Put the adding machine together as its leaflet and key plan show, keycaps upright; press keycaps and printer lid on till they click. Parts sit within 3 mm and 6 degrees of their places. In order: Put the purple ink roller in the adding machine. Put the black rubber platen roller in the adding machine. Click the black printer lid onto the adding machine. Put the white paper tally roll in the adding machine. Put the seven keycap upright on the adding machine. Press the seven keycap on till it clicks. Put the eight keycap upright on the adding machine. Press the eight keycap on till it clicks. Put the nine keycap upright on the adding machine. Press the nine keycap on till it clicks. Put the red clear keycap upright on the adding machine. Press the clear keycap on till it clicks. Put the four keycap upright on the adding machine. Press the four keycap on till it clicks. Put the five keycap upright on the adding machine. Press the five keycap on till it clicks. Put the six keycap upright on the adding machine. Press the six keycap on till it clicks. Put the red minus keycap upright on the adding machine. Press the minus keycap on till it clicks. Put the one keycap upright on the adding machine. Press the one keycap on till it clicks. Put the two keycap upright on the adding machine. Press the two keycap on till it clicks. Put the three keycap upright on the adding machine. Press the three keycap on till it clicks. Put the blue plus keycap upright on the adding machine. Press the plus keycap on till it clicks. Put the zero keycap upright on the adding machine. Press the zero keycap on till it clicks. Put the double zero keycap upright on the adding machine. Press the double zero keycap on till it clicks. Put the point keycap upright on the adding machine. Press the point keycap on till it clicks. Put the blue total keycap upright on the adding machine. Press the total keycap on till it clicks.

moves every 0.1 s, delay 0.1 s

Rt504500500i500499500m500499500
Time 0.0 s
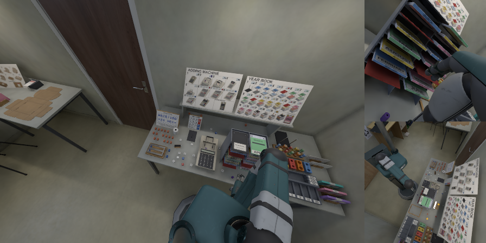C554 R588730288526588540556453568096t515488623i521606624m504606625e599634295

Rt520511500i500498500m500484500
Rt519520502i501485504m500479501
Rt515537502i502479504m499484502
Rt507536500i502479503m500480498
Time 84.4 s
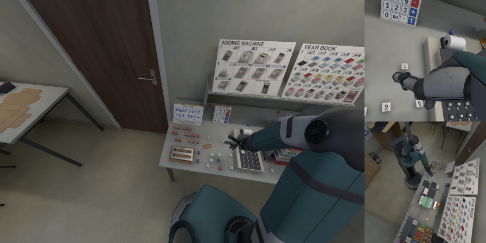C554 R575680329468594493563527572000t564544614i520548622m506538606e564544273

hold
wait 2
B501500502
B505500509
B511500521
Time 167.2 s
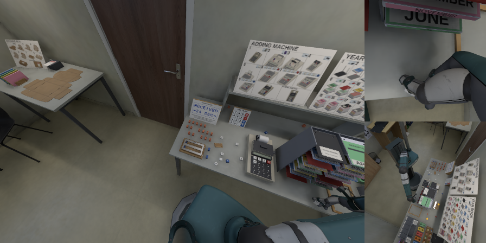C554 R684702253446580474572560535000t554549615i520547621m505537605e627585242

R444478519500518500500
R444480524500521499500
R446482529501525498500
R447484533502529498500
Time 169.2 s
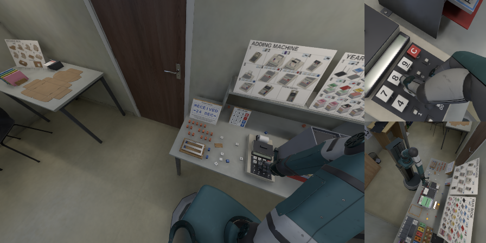C554 R620699305462582543580553470000t553549615i520548621m505537605e595557270

R499502500499493499500
R500502501
R500502501
R501502501
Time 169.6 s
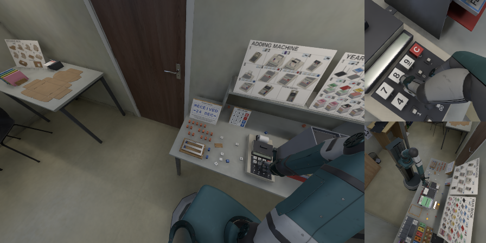C554 R620700305460583539582551474000t553549615i520548621m505537605e596558271

R501502500
R501502500
R501501501
R500501500i500499500
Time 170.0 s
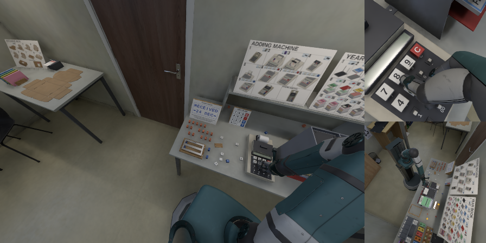C554 R620700305460583539582551474000t554549615i520548621m505537605e596559271

R499501500500499500500
hold
R500501499500500500500
R500501499
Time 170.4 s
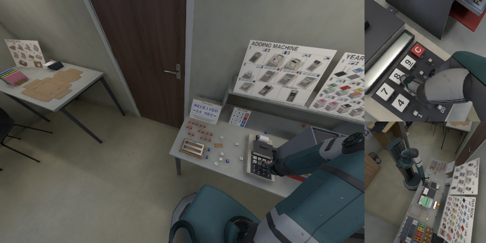C554 R620700305460583539582551475000t554550615i520547621m505537605e596559271

hold
R500500500t499500500
Rt502496501i500501500
hold
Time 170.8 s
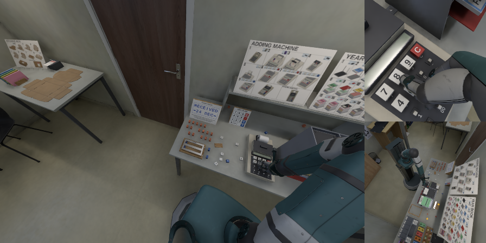C554 R620700305460583539582551474000t554549615i520547621m505537605e596559271

hold
Rt502497501
Rt501498501i500499500
hold
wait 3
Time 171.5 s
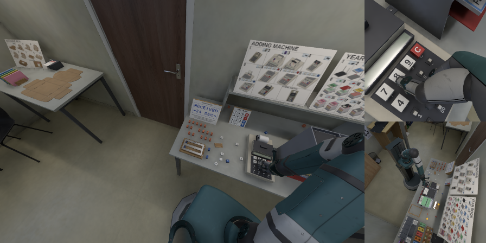C554 R620700305460583539582551474000t557544616i520547621m505537605e596559271

Rt500499500
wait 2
R500491500t507501497
R502482502
R505482506
R508490511500499500500t503501499
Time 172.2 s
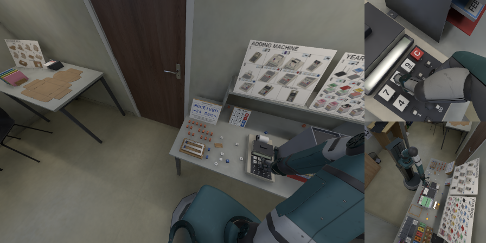C554 R621695306461583540582551475000t563544614i520547621m505537605e594555269

R507500510t501500499
R503507505
R501509501
R500508500
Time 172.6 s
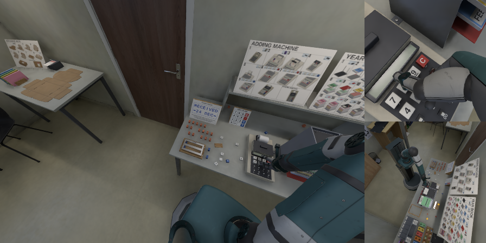C554 R623696309460583539582551475000t564545613i520547621m505537605e594556270

R500508500
R500507500i500503501
R499507500i501508503
R499507500i502514506
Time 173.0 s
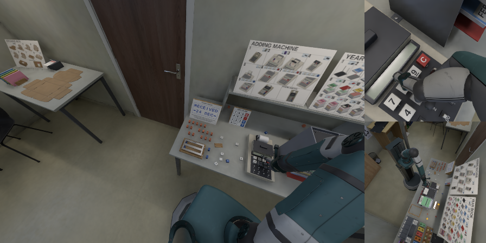C554 R623699309460583539582551475000t564545613i520541618m505537605e596558271

Ri503518508
Ri504518508
hold
Ri502519508
